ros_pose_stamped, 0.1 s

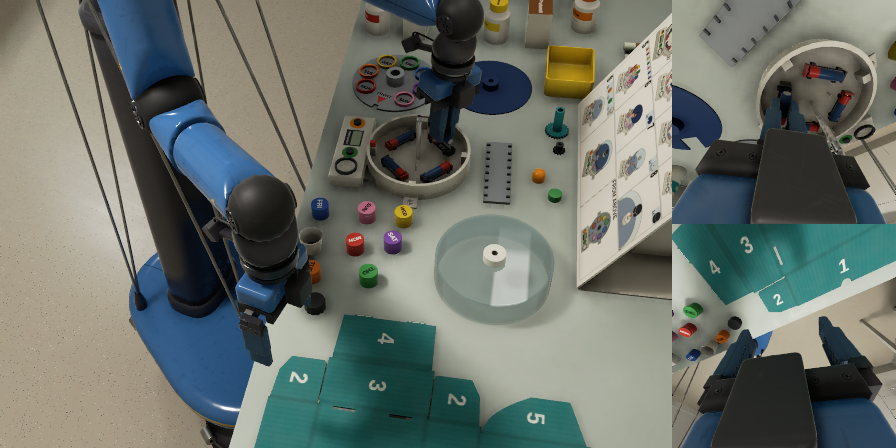R 411 -442 144, 0 0 -100, 0 -100 0, 94. L 426 83 47, -5 -9 -99, -49 -86 11, 13. Base. Camera 830 -1006 1113, -33 58 -75, 89 45 -5
right_pose: {position: {x: 0.4113, y: -0.4418, z: 0.1440}, orientation: {x: -1.000, y: 0.000, z: 0.000, w: 0.000}}
right_gripper: {position: 0.0940}
left_pose: {position: {x: 0.4257, y: 0.0831, z: 0.0465}, orientation: {x: 0.965, y: -0.255, z: -0.013, w: 0.052}}
left_gripper: {position: 0.0129}
base: {forward: 0.0000, left: 0.0000, turn_left: 0.000}

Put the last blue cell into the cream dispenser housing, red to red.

right_pose: {position: {x: 0.4115, y: -0.4418, z: 0.1440}, orientation: {x: -1.000, y: 0.000, z: 0.000, w: 0.000}}
left_pose: {position: {x: 0.4258, y: 0.0831, z: 0.0402}, orientation: {x: 0.965, y: -0.256, z: -0.012, w: 0.052}}
left_gripper: {position: 0.0083}
base: {forward: -0.0001, left: 0.0000, turn_left: 0.000}
